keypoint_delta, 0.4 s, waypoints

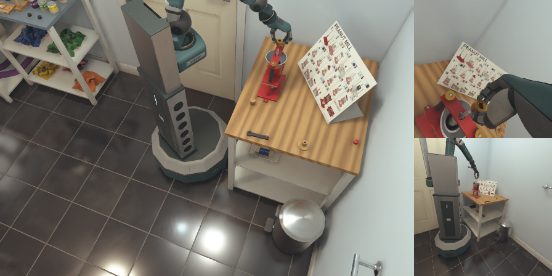R 274 1044 1122, 0 100 0, 99 0 -16, 22, tips 15 28 124, 23 66 125, 7 65 125. Base. Camera 2125, -5 86 51, 100 6 0

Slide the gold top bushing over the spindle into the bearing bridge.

R501522501514499497485499501t500508498i500496499m500496499 B500500500
